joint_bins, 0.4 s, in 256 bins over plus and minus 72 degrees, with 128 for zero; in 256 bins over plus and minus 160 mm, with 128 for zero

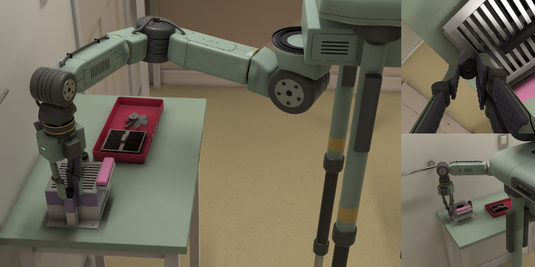R joints 25 95 -83 96 96 -97 -67, 711 211 839, 0 0 -100, -65 -76 0, 21. Torso joints 583. Base. Camera 328 1284 1690, 8 -84 -54, -100 -9 0

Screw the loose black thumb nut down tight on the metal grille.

128 130 126 128 130 130 215 1 127 128 128 128
